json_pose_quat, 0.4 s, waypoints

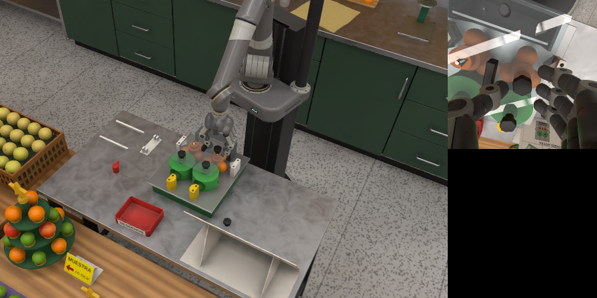R 402 102 211, 1 0 -100, -50 87 -1, 41, tips 0 -33 176, 30 31 178, 0 31 178, -30 31 178. Base. Camera 1385 1008 1572, -52 -46 -72, -69 72 4
{"arm": {"position": [0.402, 0.102, 0.211], "rotation": [0.003, -0.257, 0.966, -0.003], "gripper": 0.041, "thumb": [0.000, -0.033, 0.176], "index": [0.030, 0.031, 0.178], "middle": [0.000, 0.031, 0.178], "ring": [-0.030, 0.031, 0.178]}, "base": [0.000, 0.000, 0.000]}

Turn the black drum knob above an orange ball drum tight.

{"arm": {"position": [0.403, 0.102, 0.201], "rotation": [0.003, -0.250, 0.968, -0.003], "gripper": 0.028, "thumb": [0.000, -0.026, 0.176], "index": [0.030, 0.023, 0.178], "middle": [0.000, 0.023, 0.178], "ring": [-0.030, 0.023, 0.178]}}
